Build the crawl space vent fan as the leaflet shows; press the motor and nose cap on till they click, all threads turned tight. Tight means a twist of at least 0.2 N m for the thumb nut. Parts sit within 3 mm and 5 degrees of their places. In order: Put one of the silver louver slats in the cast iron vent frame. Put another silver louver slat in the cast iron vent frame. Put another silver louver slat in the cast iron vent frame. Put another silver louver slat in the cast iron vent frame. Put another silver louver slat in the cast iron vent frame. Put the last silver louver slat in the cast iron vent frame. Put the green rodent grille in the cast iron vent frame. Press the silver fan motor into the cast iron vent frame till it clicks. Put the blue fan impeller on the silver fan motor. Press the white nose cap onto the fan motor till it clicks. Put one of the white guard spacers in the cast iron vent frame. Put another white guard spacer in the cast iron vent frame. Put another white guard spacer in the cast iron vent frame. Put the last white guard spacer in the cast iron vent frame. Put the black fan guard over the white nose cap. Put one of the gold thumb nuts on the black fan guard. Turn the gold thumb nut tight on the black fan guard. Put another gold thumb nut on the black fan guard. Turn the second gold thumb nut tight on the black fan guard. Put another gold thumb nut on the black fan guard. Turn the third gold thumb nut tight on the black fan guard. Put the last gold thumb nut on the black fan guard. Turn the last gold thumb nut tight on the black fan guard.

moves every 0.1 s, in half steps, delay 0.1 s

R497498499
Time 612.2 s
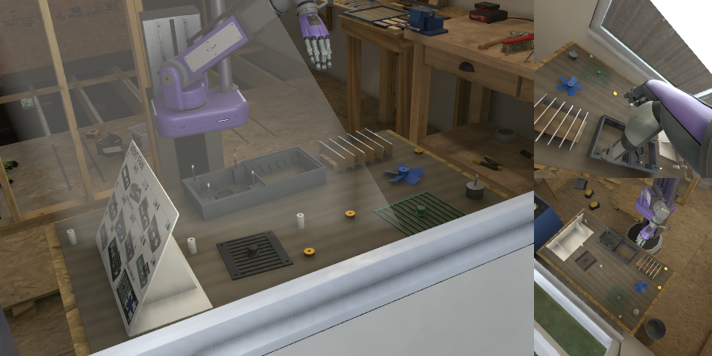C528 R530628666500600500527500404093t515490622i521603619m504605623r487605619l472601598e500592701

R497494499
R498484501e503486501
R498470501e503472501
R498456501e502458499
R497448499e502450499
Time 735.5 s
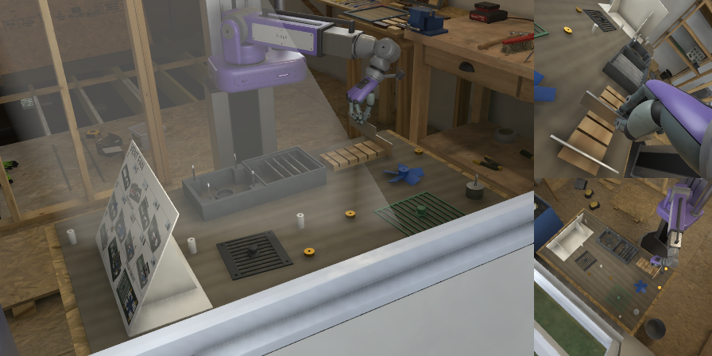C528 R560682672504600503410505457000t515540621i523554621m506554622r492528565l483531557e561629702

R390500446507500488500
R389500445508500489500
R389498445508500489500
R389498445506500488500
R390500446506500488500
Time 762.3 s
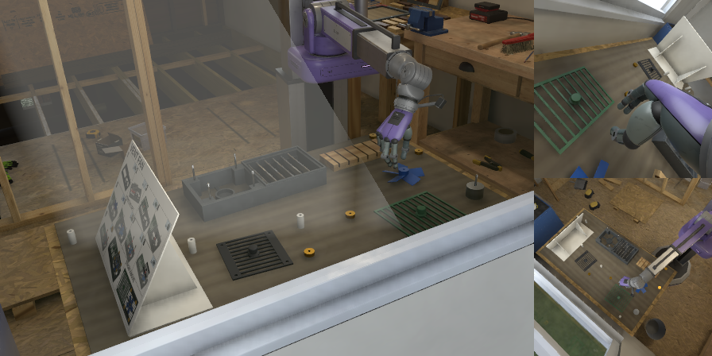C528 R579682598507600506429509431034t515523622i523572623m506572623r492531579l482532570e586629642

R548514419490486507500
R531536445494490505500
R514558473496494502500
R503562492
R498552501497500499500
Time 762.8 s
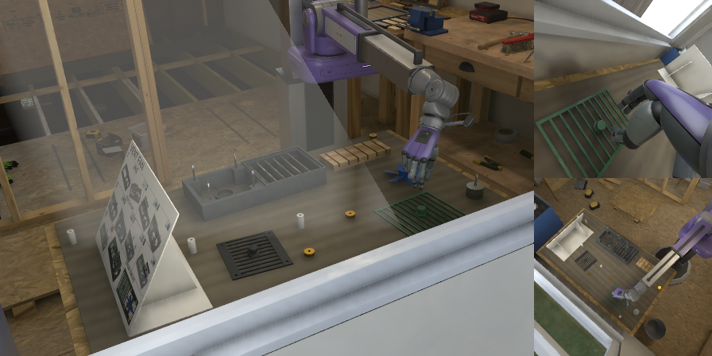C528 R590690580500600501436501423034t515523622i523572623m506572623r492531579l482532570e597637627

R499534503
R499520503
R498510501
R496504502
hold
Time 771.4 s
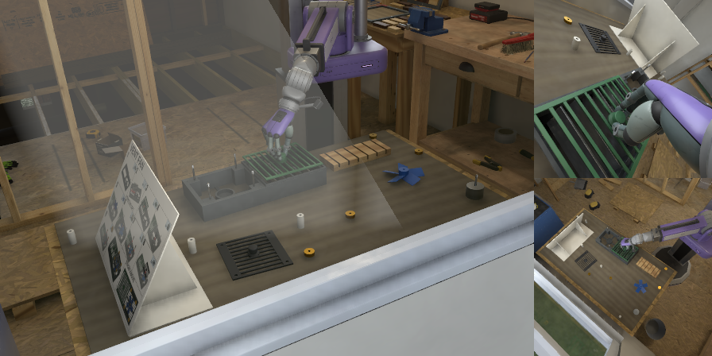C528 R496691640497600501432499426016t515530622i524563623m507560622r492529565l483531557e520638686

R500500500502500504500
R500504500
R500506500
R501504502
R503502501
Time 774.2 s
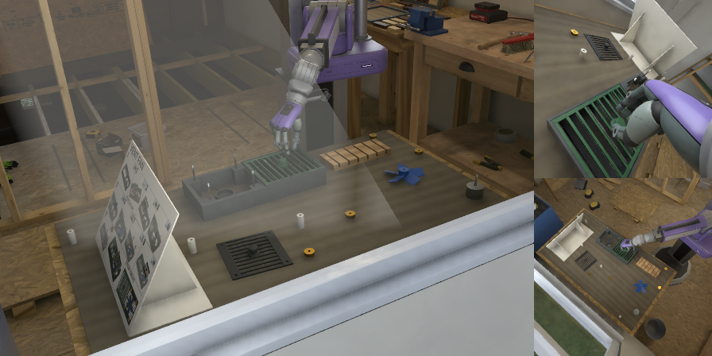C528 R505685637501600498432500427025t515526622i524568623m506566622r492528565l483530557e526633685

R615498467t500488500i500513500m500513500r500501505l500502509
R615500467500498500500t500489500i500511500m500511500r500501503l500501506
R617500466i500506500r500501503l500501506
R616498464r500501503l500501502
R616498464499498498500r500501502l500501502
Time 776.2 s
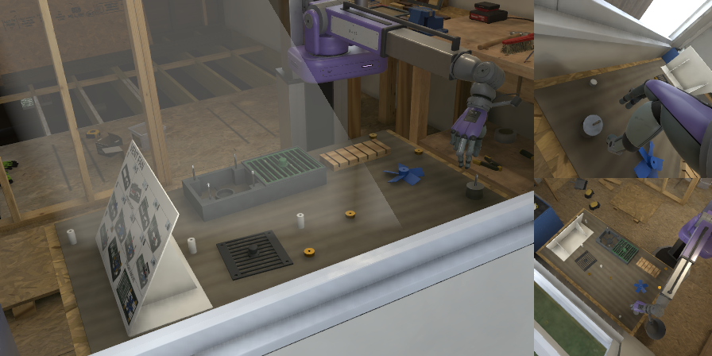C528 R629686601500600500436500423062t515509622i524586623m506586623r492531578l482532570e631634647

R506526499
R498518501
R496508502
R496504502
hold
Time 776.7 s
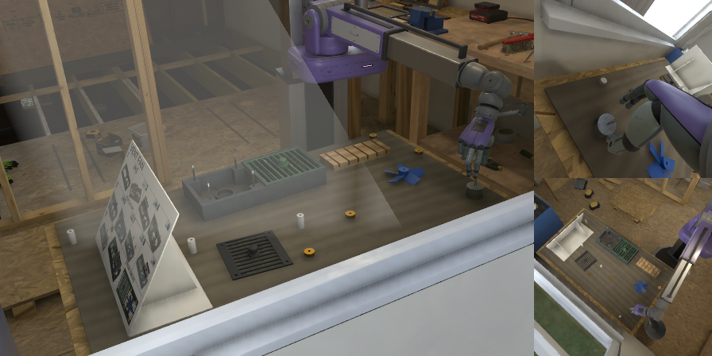C528 R632692600500600500436500423062t515509622i524586623m506586623r492531578l482532570e634639646

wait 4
R495496503
hold
hold
hold
R496508502
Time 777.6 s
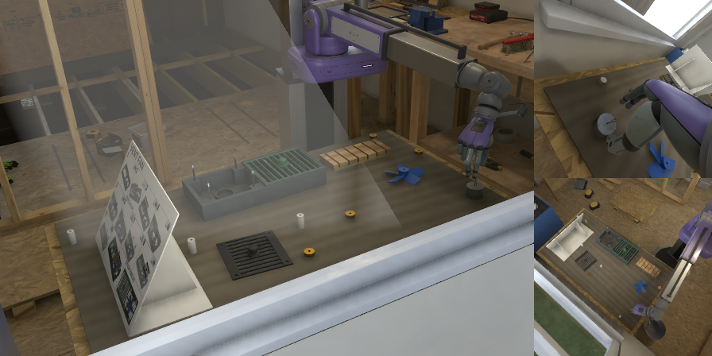C528 R632692600500600500436500423062t515509622i524586623m506586623r492531578l482532570e633639646

R496518502
R496524500
R496526500
R496528502
R496528502
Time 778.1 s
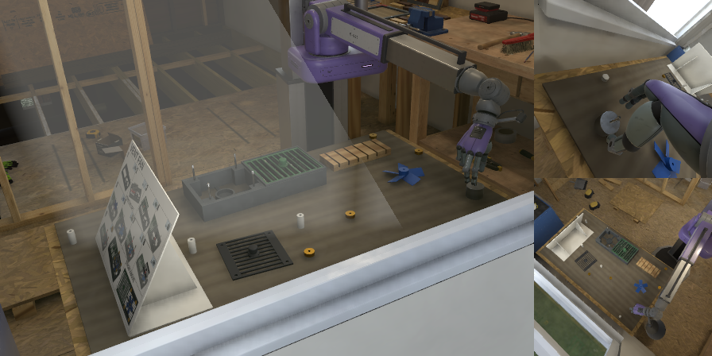C528 R632698600500600500436500423062t515509622i524586623m506586623r492531578l482532570e633644645

R496528502501498502500
R496526500
R496522502500500500500
R496514502
R498506501
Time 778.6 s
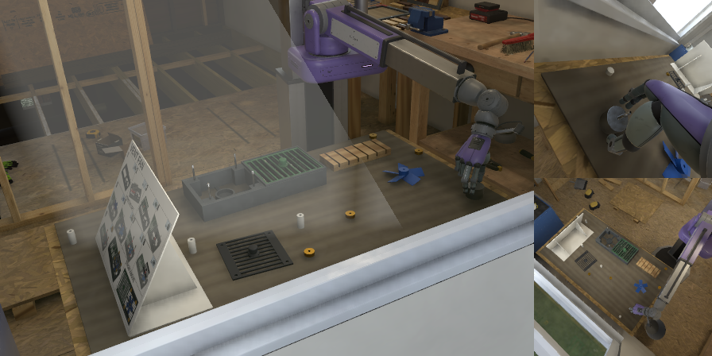C528 R631706600500600500437500423062t515509622i524586623m506586623r492531578l482532570e633651645

R498500501
hold
Rt500502500i500496500m500497500
Rt500503500i500494500m500495500
Ri500494500
Rt500503500i500494500m500495500
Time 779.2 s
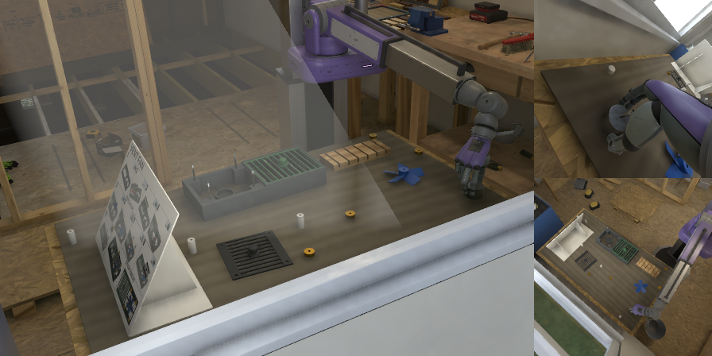C528 R631707600500600500437500423058t515510622i524583623m506584623r492531578l482532570e633652645

Rt500503500i500494500m500495500
Rt500503500i500494500
Rt500503500i500495500m500496500
Rt500503500i500501500m500496500
Rt500504500i500501500m500496500
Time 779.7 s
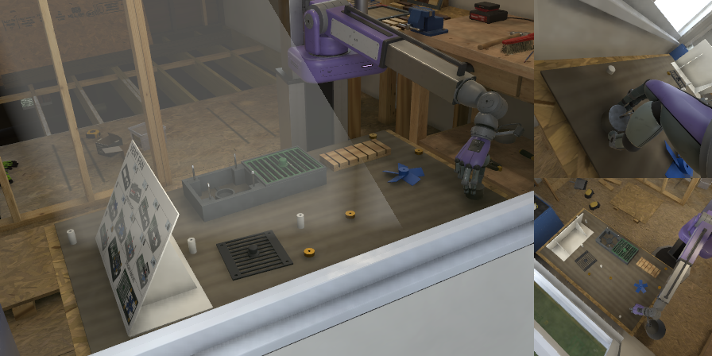C528 R631707600500600500436500423046t515515622i524576623m506577623r492531578l482532570e633652645

Rt500499500m500496500
Rm500496500
Rt500506500i499497500m500498500
Rt501518497i499491499m500493498r500499496l501499498
Rt502529493i498485498m500487496l501499496
Rt503530491i499485498m500485495r500499496l502499496
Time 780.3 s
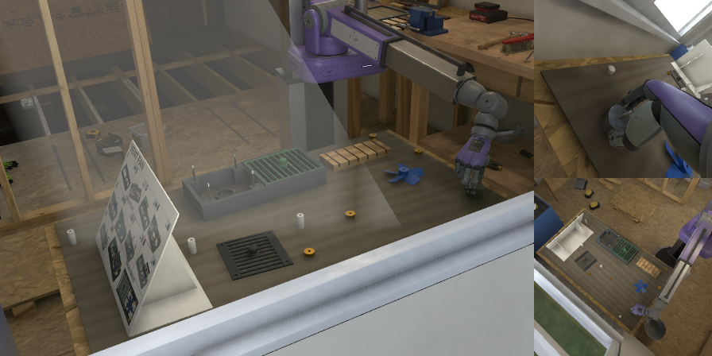C528 R631707600500600500437500423042t515517622i523575623m506573623r492531578l482532570e633652645

Rt503531490i499483497m500484494r500499496l502500496
Rr500499496l502500496
Rr500499496l501499496
Rr500499496l501499496
R498484501r500499496l500499496
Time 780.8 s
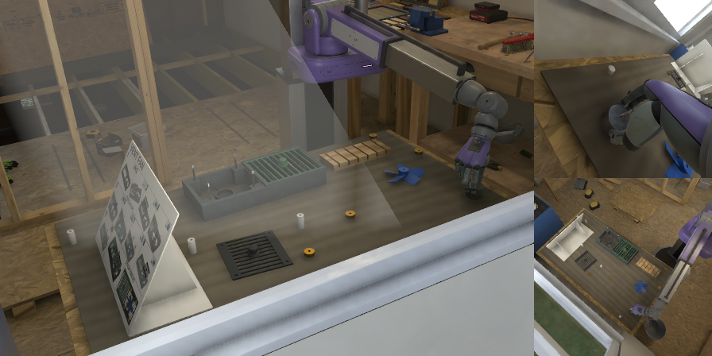C528 R631707600500600500436500423039t515519622i525574623m506572623r492530572l484531563e633652645

R498458501
R496424502m499484495r500499496l500500498
R496390502i497483497r500499496l500501498
R486384502
R467402505500498500500
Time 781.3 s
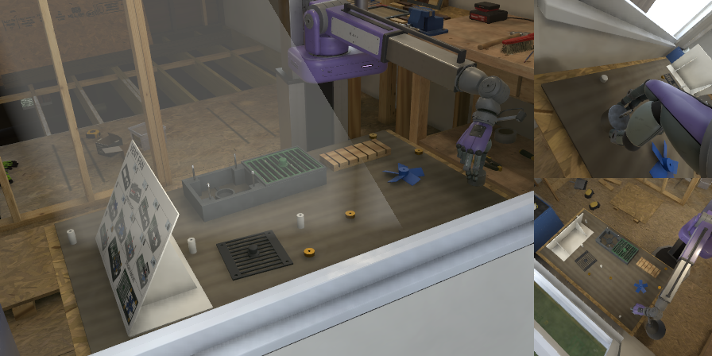C528 R631692600500600500436500423039t515519622i524574623m506572623r492528567l483530558e633639645

R437436508500496500500r500501497
R403468511500494500500
R380488513499494498500
R374496514499494498500
R372498515500494500500
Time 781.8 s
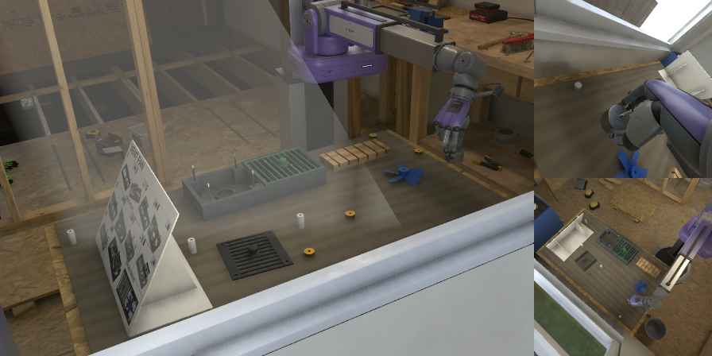C528 R612678602500600500440500420039t515519622i524574623m505572623r492529564l483531557e614627649

R372496515499494503500
R374496514498492501500
R372496515500492500500
R375496516500494500500
R374496514498494501500
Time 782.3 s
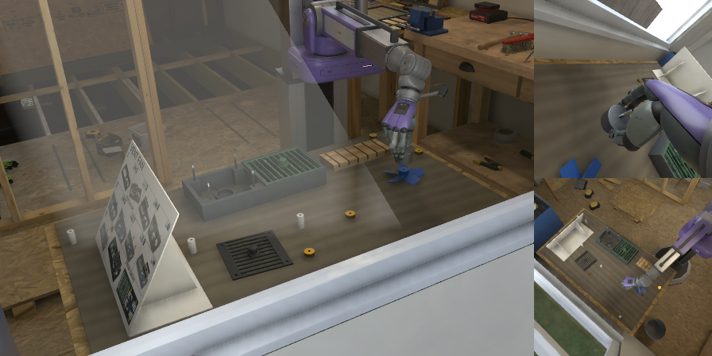C528 R578678605500600500445500416039t515519622i524574623m505572623r492529564l483531557e583627655

R372498515498494501500
R373498517500494500500
R376496515500494500500
R376496515498494501500
R375496516498494501500
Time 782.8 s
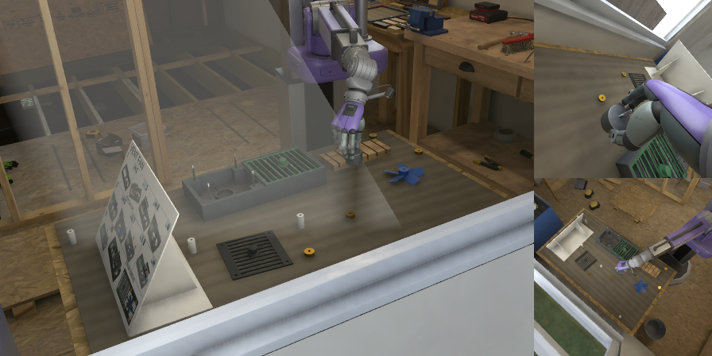C528 R543678609501600500451500413039t515519622i524574623m505572623r492529564l483531557e552627660

R375498516500494500500
R372498515500494500500
R374496514499494503500
R376496515499492503500
R375496516500492500500
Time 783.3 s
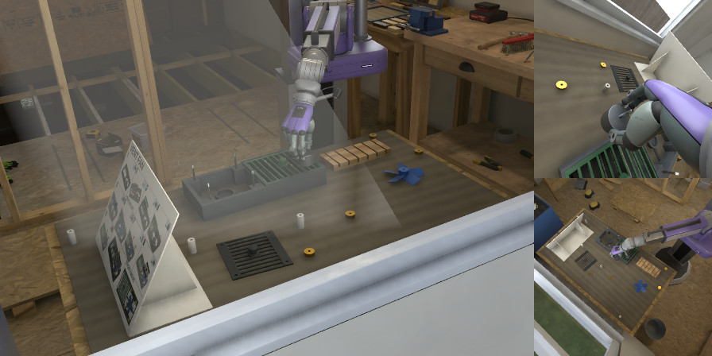C528 R509678612501600499456500410039t515519622i524574623m505572623r492529564l483531557e523627664

R374498514500494500500
R375498513500494500500
R376496515498494501500
R375496516498494501500
R383504516500494500500
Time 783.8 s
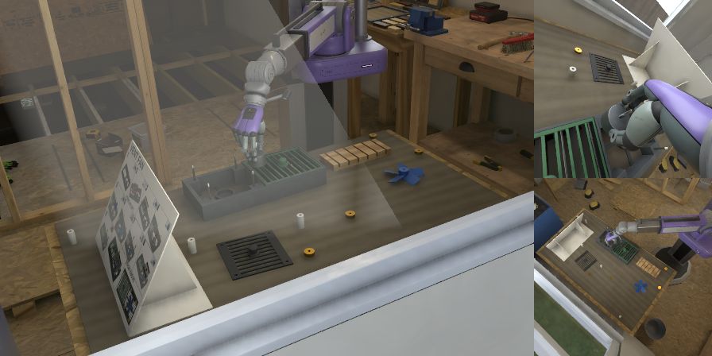C528 R475678615501600499463500407039t515519622i524574623m505572623r492529564l483531557e492627666

R400518513500496500500
R427542509499496503500
R465570506
R491578504
R501568502
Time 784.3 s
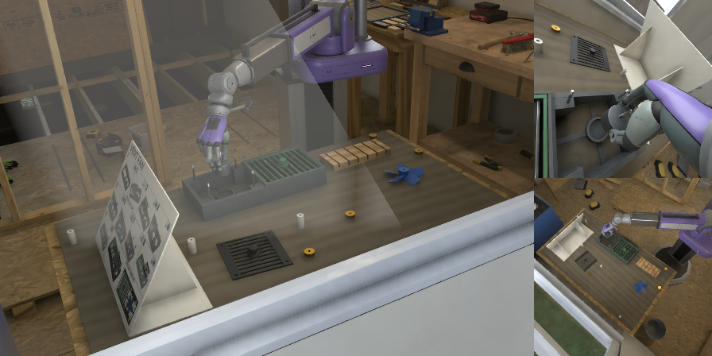C528 R452687617501600499467499406039t515519622i524574623m505572623r492529564l483531557e471635667

R503548501
R503526501
R504512503
R503504501
hold
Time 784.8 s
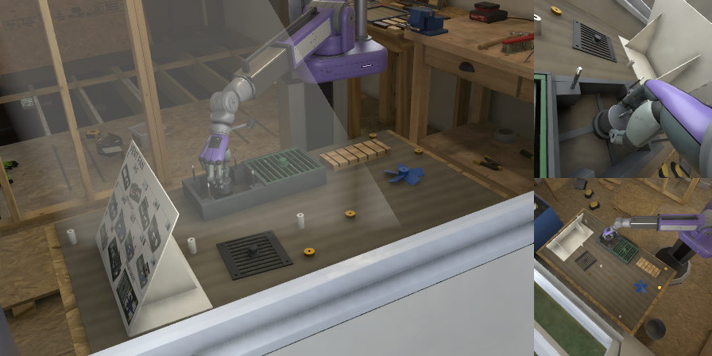C528 R452700618501600499467499406039t515519622i524574623m505572623r492529564l483531557e471646667

R501498502
hold
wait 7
R504498500
hold
hold
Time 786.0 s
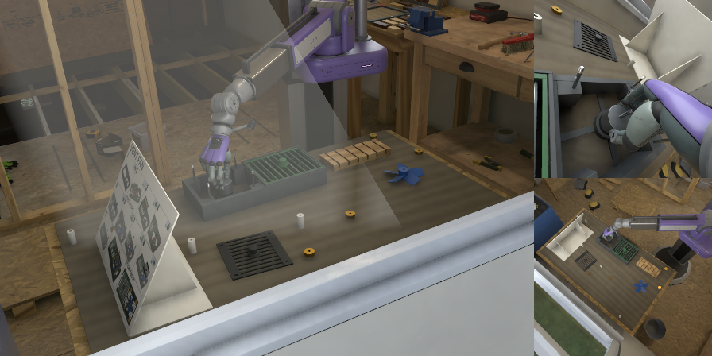C528 R452700617501600499467499406039t515519622i524574623m505572623r492529564l483531557e471646666

hold
R501498502499500498500
R502502504
R500506504499500498500
R501508502
R501506502
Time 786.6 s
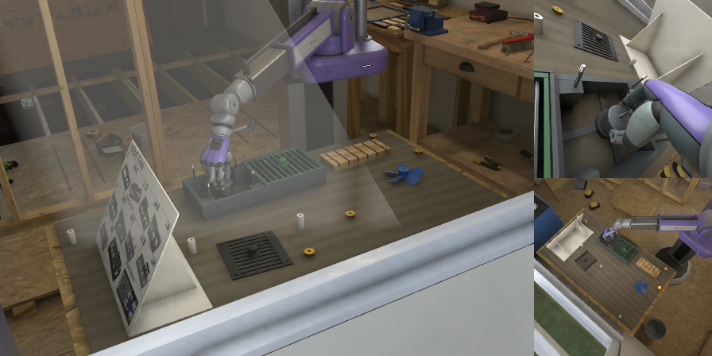C528 R453702618502600499467499406039t515519622i524574623m505572623r492529564l483531557e471648667

R501506502
R501506502
R503496501
hold
hold
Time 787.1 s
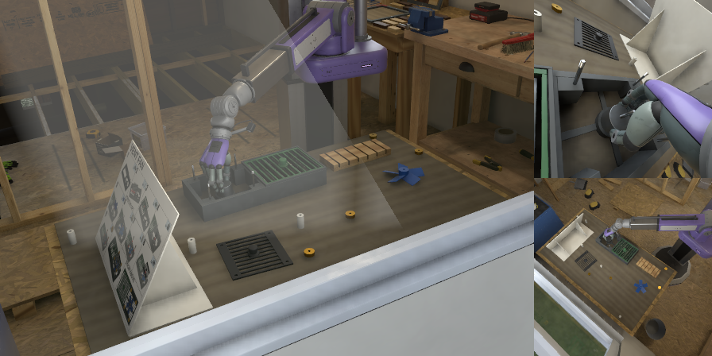C528 R452703618502600498467499406039t515519622i524575623m505572623r492529564l483531557e471649667

hold
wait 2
R503498501
R504500498
R504500500
R505500502
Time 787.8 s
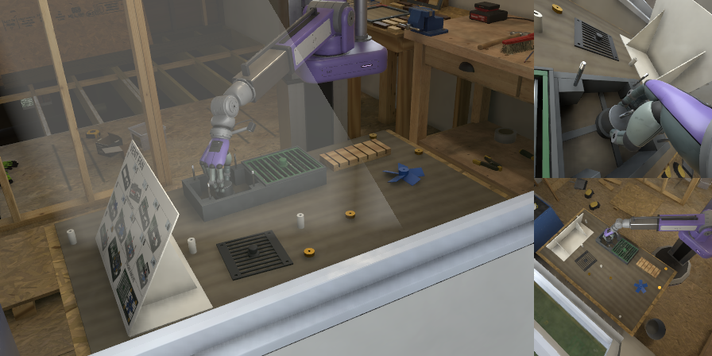C528 R452703618502600498467499406039t514519622i523574623m505572623r492529564l483531557e471649667

hold
R504500505
R503500505
R500500504
R501500502
R500500500
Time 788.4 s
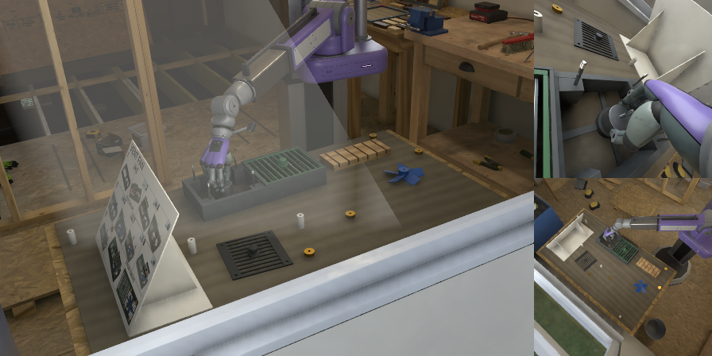C528 R452703618502600498467499406039t515519622i523575623m505572623r492529564l483531557e471649667

hold
R502500499
R504498498
R506498499
hold
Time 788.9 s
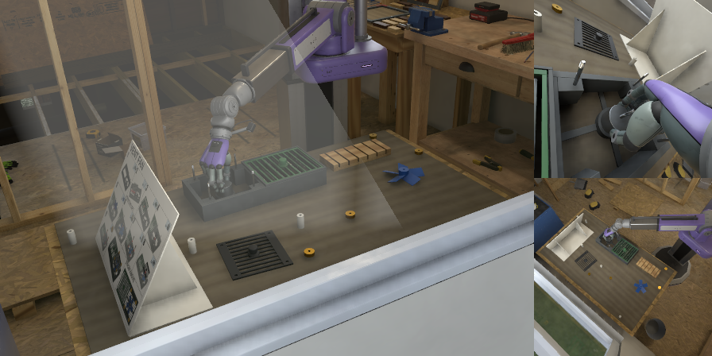C528 R452703618502600498467499406039t514519622i523575623m505572623r492529564l483531557e471649667

R504500503
hold
hold
hold
R503502501501500497500
R503506501t506530490i498482496
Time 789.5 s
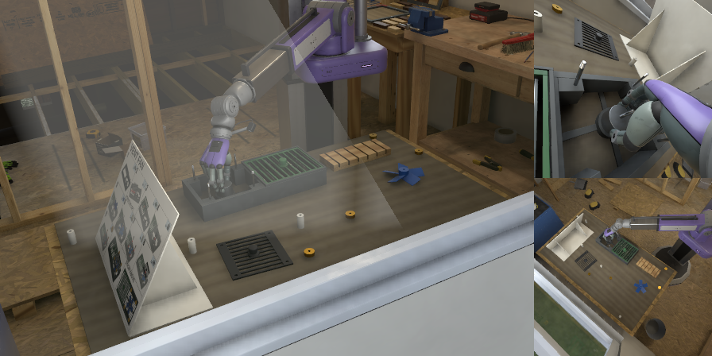C528 R452703618502600498467499406039t514519622i523575623m505572623r492529564l483531557e471649667

R504508500
hold
R503496501
hold
R504498500
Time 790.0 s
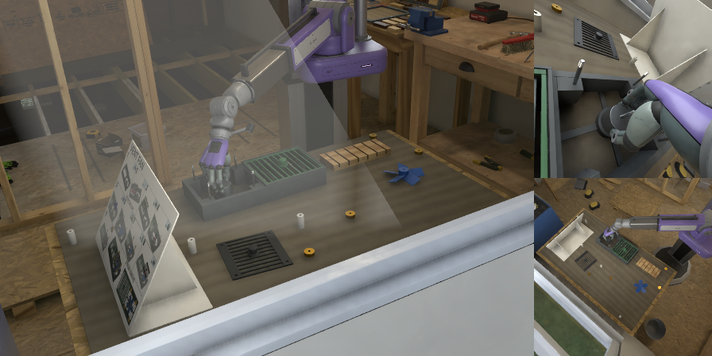C528 R452703618503600499467500406039t515519622i523575623m505572623r492529564l483531557e470649666

hold
hold
hold
R505498502
R505496502
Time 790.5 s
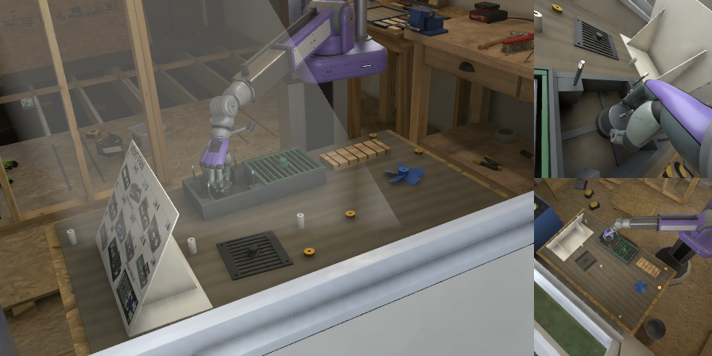C528 R452703618503600499467500406039t515519622i523575623m505572623r492529564l483531557e470649666

R504492500
R504492500
R503490501
R501488502t502530490m501486495
hold
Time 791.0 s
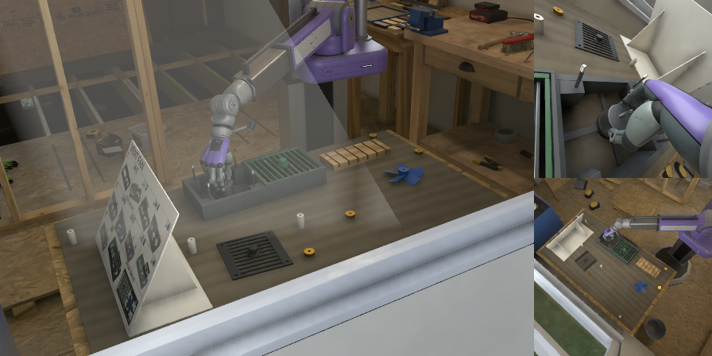C528 R453701618503600499467500406039t517519622i523575623m505571623r492529564l483531557e471648667

hold
hold
Rt500531490
hold
hold
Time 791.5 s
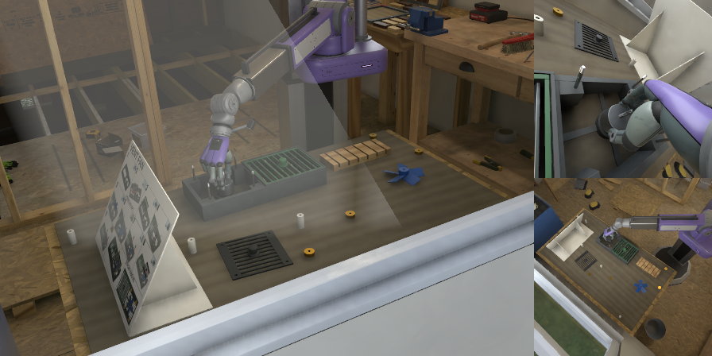C528 R453701618503600499467500406039t516519622i523575623m506572623r492529564l483531557e471647667

R498496501501500502500
R496498502503500505500
R496502502503500505500
R499506503502500504500
R501506502
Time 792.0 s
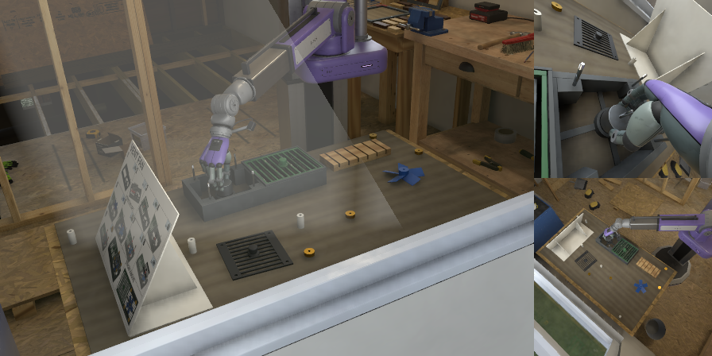C528 R452702618500600500467500406039t515519622i524574623m506572623r492529564l483531557e471647666

R501506502
R501506502
hold
hold
hold
R501498502t504535487i498479496m500482494
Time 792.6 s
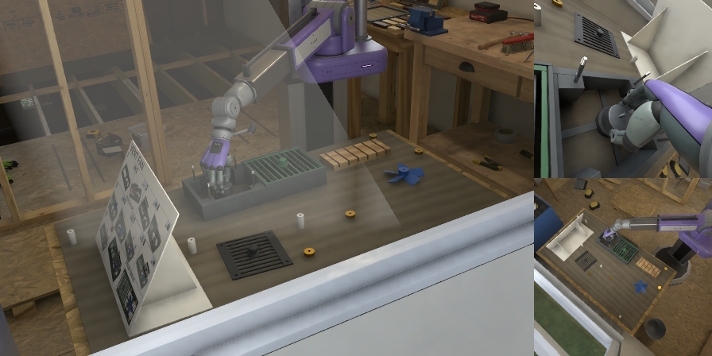C528 R452704618500600501467500406039t515519622i524574623m506572623r492529564l483531557e471649666

R501502502t504537486m500481493
R501506502
R501506502
R501506502i497479495
R501510502t505537485
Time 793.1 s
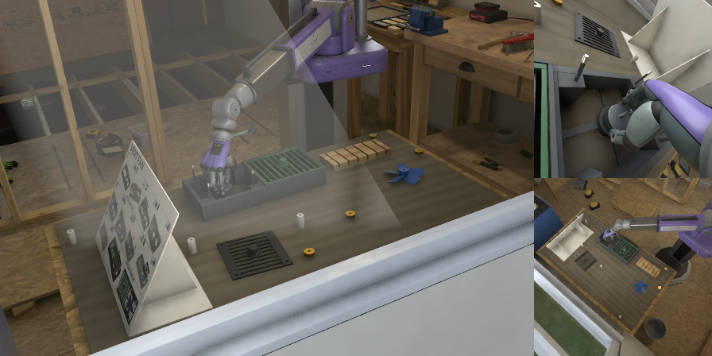C528 R452705618500600500467500406039t515519622i525574623m507572623r492529564l483531557e471650666

R501514502
R501518502
R501520502501500497500
R501524502
R501524502
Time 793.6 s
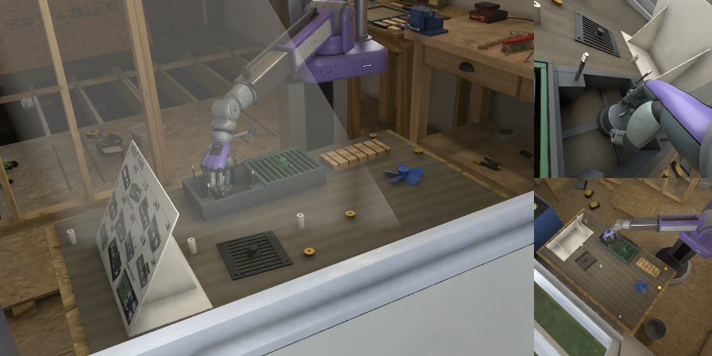C528 R452706618500600500467500406039t515519621i525574623m507572623r492529564l483531557e471651666

R499500498500500500500
R500500500
hold
Rt504537486i497480496m498482493
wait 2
R500502500502500499500
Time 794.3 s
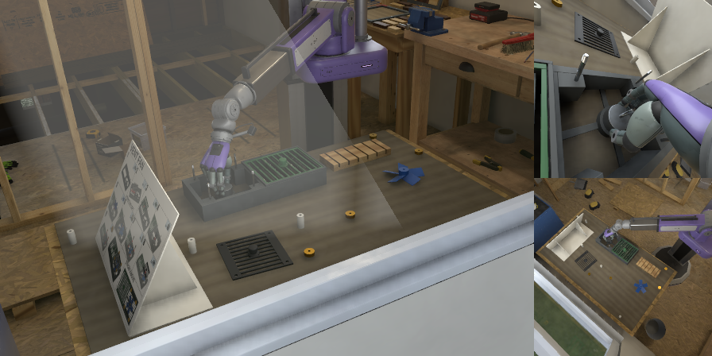C528 R452705618500600500467500406039t515519621i524574623m505572623r492529564l483531557e471651666

R501500502
R501496502
R499494503
R499492503
R501488502
R501486502
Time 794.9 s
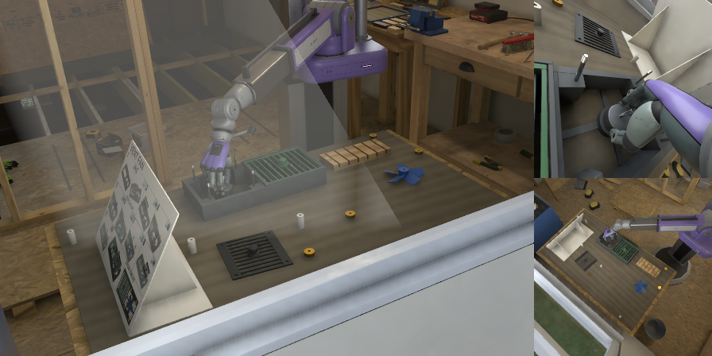C528 R452705618501600500467501406039t515519621i524575623m505572623r492529564l483531557e471650666

R501496502
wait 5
Rt502529491i498484497m501486495
R499494503t501510498i499495499m500495499r500500499
Rt500499500i500501500m500501500r500500501
R501488502m499500500r499500500
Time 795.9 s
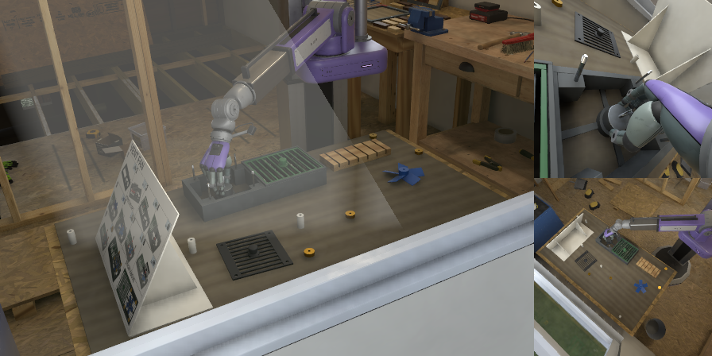C528 R452705618501600500467501406040t515518622i524575623m505572623r492529564l483531557e471650666

R501460502r500500499
R505434502m500500499r500500499
R524424508501498502500t500498500i500502500m500503500r500500502l500500502
R547430515t500499500i500501500m501503500r500500503l499501505
R580454524500496500500t500500501m501503500r499502509l499500506
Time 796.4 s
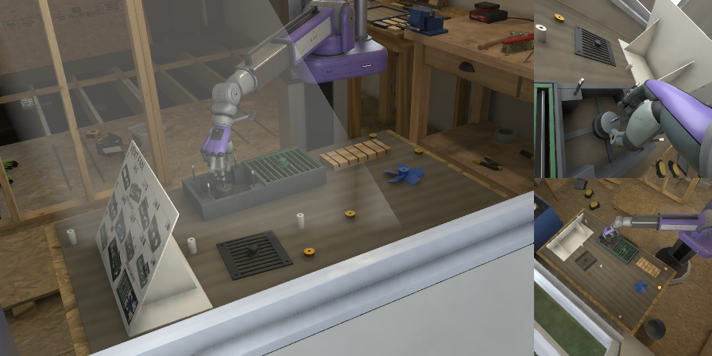C528 R455691619500600501467500405043t515517622i524577623m505574622r492529566l483531558e473640667

R608482530500494500500t500502500i500499500l500501509
R621496535500492500500m501501500r499501506l500500506
R624500536499494498500r500501505l500501506
R623500534499494498500r500501503l500501502
R625500533502492499500r500501503l500501502
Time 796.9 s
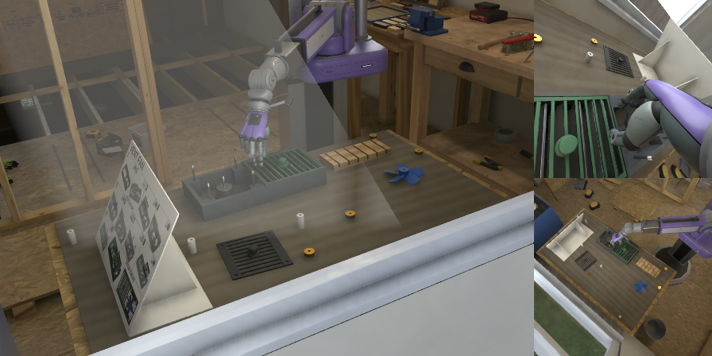C528 R485687627500600500472500404043t515519622i524576623m506576623r492530576l482532567e497635677

R624502531502492499500l500500502
R625502529501492497500l500500503
R627500523501492497500
R626500517500492500500
R625500511500492500500
